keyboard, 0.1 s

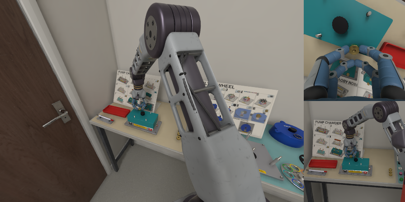R -87 441 601, 0 100 0, -100 0 -2, 19, tips 19 -17 146, 18 18 146, -18 6 142, -18 -6 142. Base. Head -18 33. Camera 541, 0 54 84, 100 0 0

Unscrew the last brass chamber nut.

> a3 s1 q13 x15
